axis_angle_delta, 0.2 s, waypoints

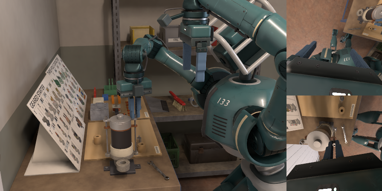R 390 -57 209, 0 0 -100, -97 -26 0, 9. L 263 188 417, 0 0 -100, 0 -100 0, 110. Base. Camera 502 987 625, -13 -94 -32, -99 14 -1

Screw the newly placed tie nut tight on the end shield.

right position: 0.0 0.0 0.0; rotation: 0.00 0.00 -1.00 26.8; gripper: 0.6
left position: 0.0 0.0 0.0
base: 0.0 0.0 0.0
